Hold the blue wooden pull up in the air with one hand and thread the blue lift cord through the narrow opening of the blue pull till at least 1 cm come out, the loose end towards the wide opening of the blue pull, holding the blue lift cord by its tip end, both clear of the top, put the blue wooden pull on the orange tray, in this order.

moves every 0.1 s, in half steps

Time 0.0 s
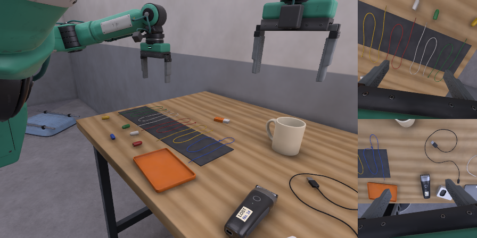C522 R553521359499600500576500434110e517455273 L477541453499600500425499566110e390506479

R497498500500500500496 L497498500500500500496
R490504505 L485502490497496500500e492492504
R477512515500502500493 L469512474494488500489e478488510
R462522526500504500500 L450520457490478499500e462500517
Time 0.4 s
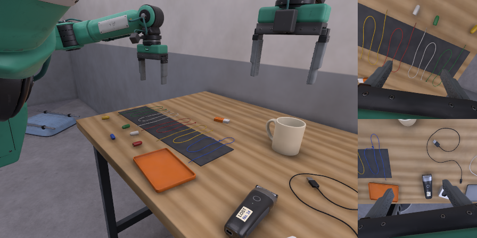C522 R550523361499600500575501434099e517454274 L473543449499600498421501562098e388504480

R452532538501504498493 L434528445486470501493
R448542543500504500500 L428534442485466503500
R448540543500506500492 L433534443483464501492
R448544540500506500500 L439536446483464501500
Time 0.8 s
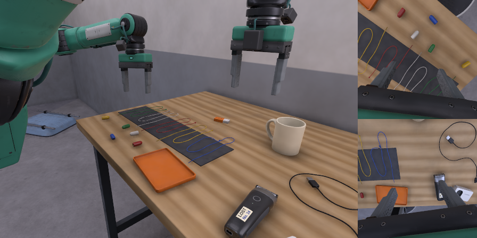C522 R540532370499600499572500431084e518452281 L459550437500599487408506540083e378509485

R448546540501506498491 L440534447483464501492
R451548540501506498500 L446534452483464501500
R452550538500506500491 L451534456483464501492
R453552537502506501500e517504554 L455534460483464501500
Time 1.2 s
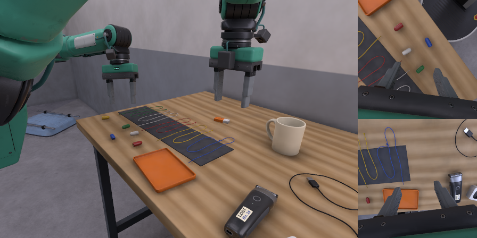C522 R530542378500600499569499428066e519450292 L449558428504597476401508514067e369517487

R455556535502508501489e529526546 L460534464483464501493
R457558532503508500500e532536546 L467536467483464501500
R461562530501508498489e532542546 L472536471483466501492
R465562528500508500500e527538549 L475534477483466501500
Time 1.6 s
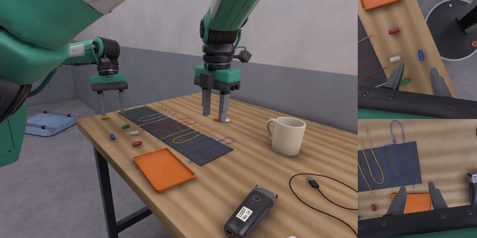C522 R522555385500600499565499424044e525455301 L443566421511594467401507487052e360524488

R468566525500508500487e519530555 L480534480483464501492
R475568521503508500500 L484534484483464501500
R480572514503508500494 L488532487485466503496
R485566508500508500500 L492528491486470501500
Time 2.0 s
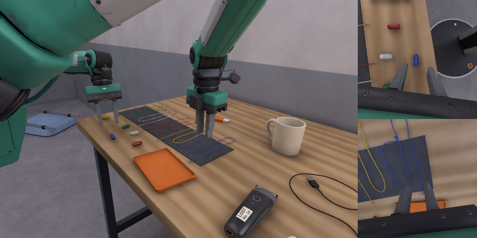C522 R517570389500600500560500420025e528461312 L440573418518590460408502462040e351531487

R492552504500508500500 L497522495489476501500
R496530502 L498514496494486500500
L500504497498494499500
hold
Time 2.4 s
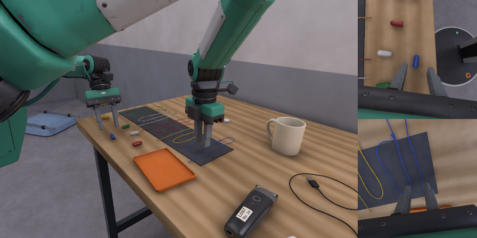C522 R517576390500600500558500418025e529463317 L440575418522588459412501453040e348534487

L497498500500500500500
R498498499
hold
hold
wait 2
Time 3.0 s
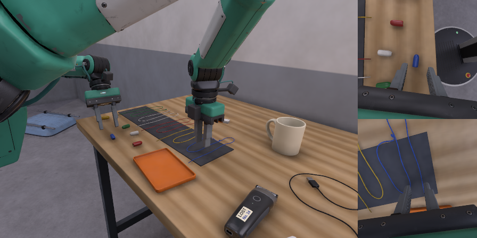C522 R517576390500600500558500418025e529463317 L440575418522588458411500453040e347534487

R504506495500500500489 L505506491500498500489
R509516492500498500488 L510514485
R512526492 L512522479500496500500
R511528493501498498500 L512524479500496500500
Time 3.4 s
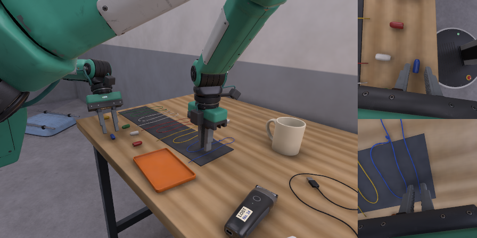C522 R519580388500600500559500419013e530465317 L442579415523588459412500452029e350536486

R505524497501498498500 L510522482
R503520497 L506520487
R501516498 L502516491e507504498
R498512499 L500514497
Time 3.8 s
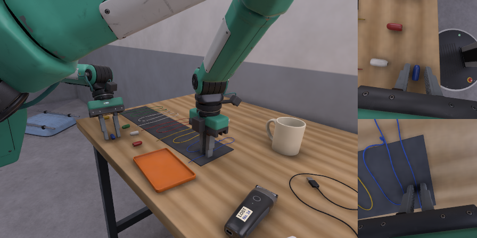C522 R520584388501600500559500420013e531467318 L443583413523588459413500451029e353539485

R497506500
R498506499 L500510500500498500500
hold
hold
R498502499 L500504500
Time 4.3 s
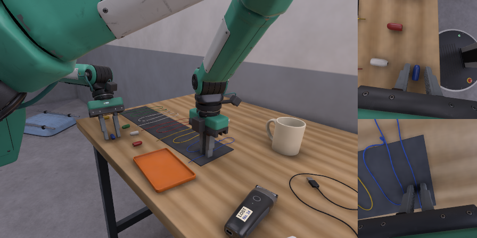C522 R520584388501600500559500420013e531468319 L443583413523588459413500451029e353538485

R498500499500500500487 L502498501501500498471
hold
hold
R497500497500500500500
R497496497 L498494499
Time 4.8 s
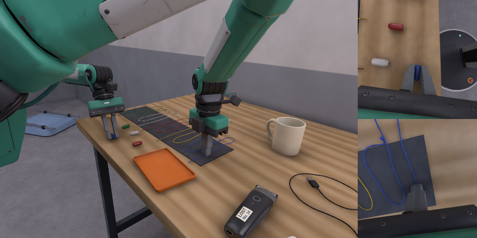C522 R520584388500600500559500420000e531468318 L444583413524588459413500451013e353538485

R497480497 L500480497
R498458499500502500500 L502460494496498499500
R497426497504510498500 L516430487484492494500
R497400497507518498500 L532406480472488490500
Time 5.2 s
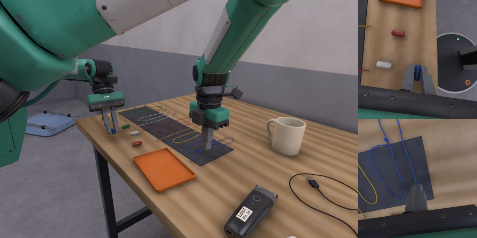C522 R520576388500600501557501418000e529464314 L445575412526586456414499449013e353536486

R495386496508524496500 L553400471466486487500
R495388493508528496500 L568408466465484489500
R495392490510530498500 L581420463465484489500
R495392488510532498500 L589428460466484487500e560516485
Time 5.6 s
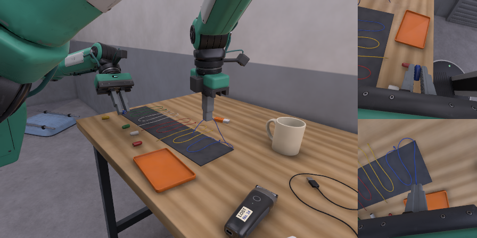C522 R519553387504600508540505409000e524454301 L459556405538571440420493441013e360537485

R493398486510534498500 L594440457466484487500e564522480
R490406487511536496500 L597448456466484487500e567530473
R490420487511536496500 L597456456465484486500e564540468
R490432487511536496500 L593464458466484484500
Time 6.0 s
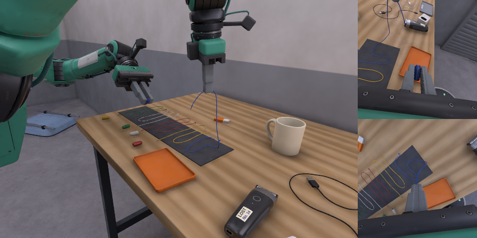C522 R518533384509599514516512402000e517447289 L479544396550551430426484435013e374542479

R492446488511536496500 L586470463465482486500
R492460491512536495500 L577476465466482487500
R491474495512536495500 L563480472466484487500
R491486498511534496500e485486496 L548486478468484486500
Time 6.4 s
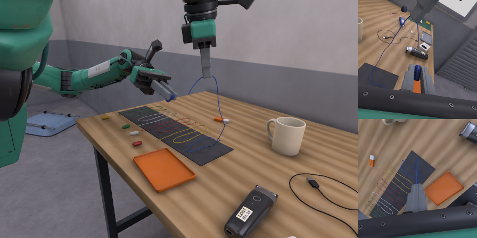C522 R517525382516597519491521403000e511442283 L496539389562528427431474432013e384552471

R492494501510526498500e497498500 L529492488475486489500
R493500502507518498500e506504502 L514494493482490493500
hold
hold
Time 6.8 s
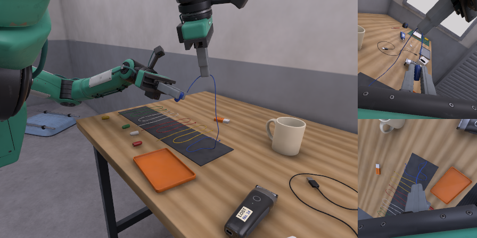C522 R516525382520596521477526406000e510442283 L501538387568515428435468431013e385559467

R497498500500500500500 L497498500498500499500
hold
hold
hold
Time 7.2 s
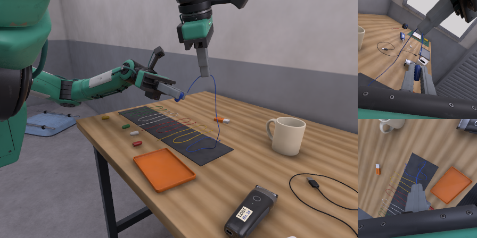C522 R516525382520596521477526406000e510442283 L501538387568514428435468431013e384559467

hold
L496498499
R496498502 L494498498
hold
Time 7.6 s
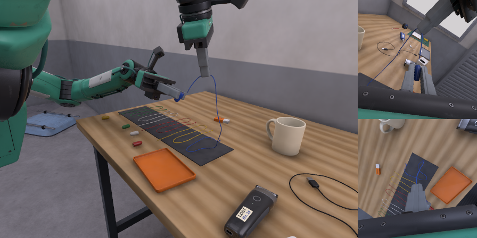C522 R516525383520596521477526406000e510442283 L501538387568514428435468431013e384559467

hold
hold
hold
hold
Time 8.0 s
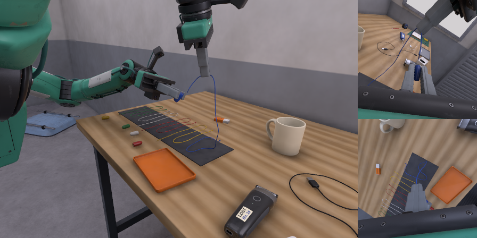C522 R516525383520596521477526406000e510442283 L500538387568514428435468431013e384559467

hold
hold
hold
hold
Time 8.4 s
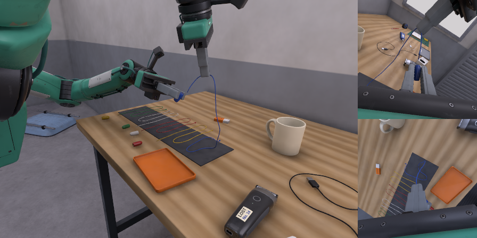C522 R516525383520596521477526406000e510442283 L500538387568514428435468431013e384559467

hold
hold
R490488505e505502507 L498490499495498496500
R487482510e508504509 L498484499492496491500
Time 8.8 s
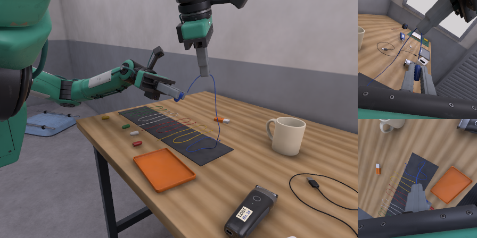C522 R515524383520596521477526406000e511442283 L501537387569513429435468431013e384560466

R487482510e509508511 L496484499491494489500
R489488507e509510508 L496488499492496491500
R492494504e508506506 L497492500494498495500
hold
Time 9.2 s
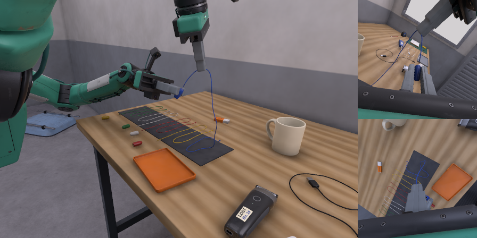C522 R514522385520596521477526406000e512443284 L501535387571505430435468431013e383563465

hold
hold
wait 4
R496500502
R493502502
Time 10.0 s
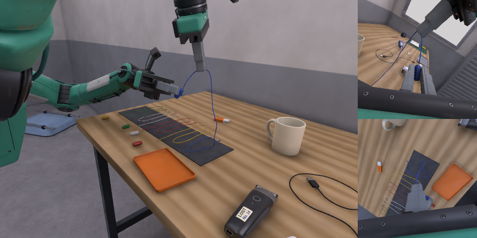C522 R513522385520596521477526406000e512443284 L501535387571504430435468431013e383563464

R493506502
R496508499
R501512493
R505516491
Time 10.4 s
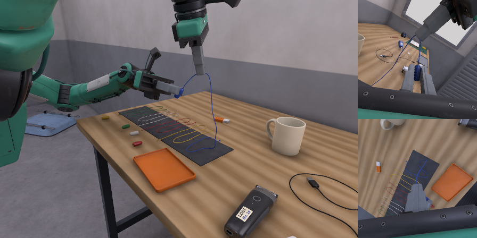C522 R514524384520596521477526406000e513443284 L501535387571504430435468431013e383563464

R500514494498500496500
R493510499498500490500
R485508506497500482500e496486533 L497496500
R482510509495500475500e501490545 L499496502
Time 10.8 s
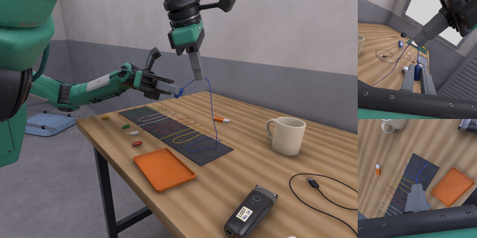C522 R513527384527594520479526406000e512442287 L501535387571504430435468432013e383563464

R481512510494502474500e503490555 L503498503
R481512510494502474500e504490561 L503500503
R479512509494500474500e505492565 L503498503
R479512509495500475500e505498565 L502498501
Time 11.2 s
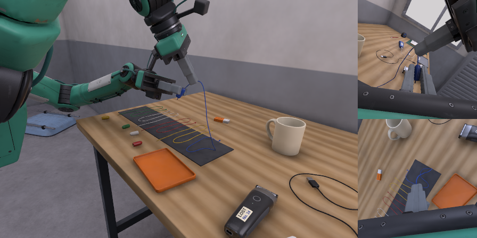C522 R509530387546587515484525404000e512440299 L502535388571504430435468432013e383563464

R484510507497500482500e508504549
R489506504e510510529 L499498502
R494500500500500497500e508508512 L500498500
hold
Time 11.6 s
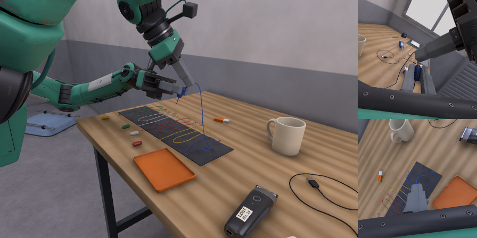C522 R507531387552584514485525404000e514441306 L502535388571504430435468431013e384563464

hold
hold
hold
hold
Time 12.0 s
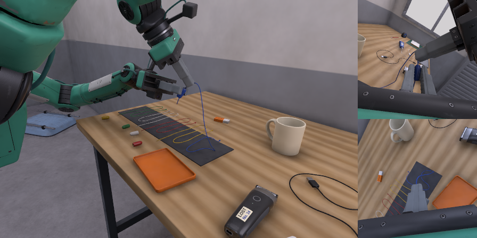C522 R507532387552584514485525404000e514441306 L502535388571504430435468432013e384563464

hold
hold
hold
hold
hold
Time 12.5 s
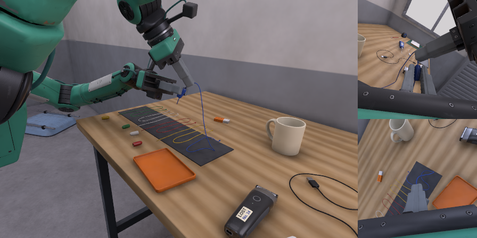C522 R507532387552584514485525404000e514441306 L502535388571504430435468432013e384563464

hold
R498498499500500500514
hold
hold
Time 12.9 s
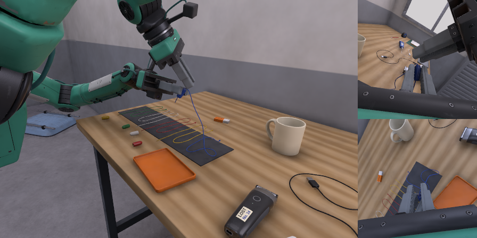C522 R507532387552585514485525404014e514441305 L502535388571504430435468432013e384563464

hold
hold
R493492499e506506502
R490480497e514516493
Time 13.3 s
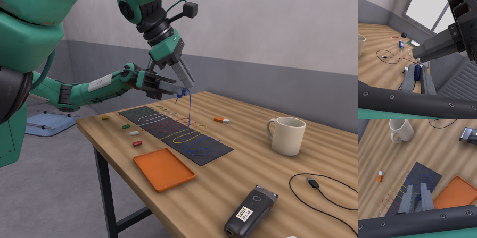C522 R507531387552585514485525404014e514441305 L502535388571504430435468432013e384563464

R487470494499500502500e517522486 L494508492506500502500
R487468494499500504500e516520484 L490522481512500508500
R488470495498500506500e512516486 L486536470518502513500
R491472495498500506500e512516486 L483548465526502516500
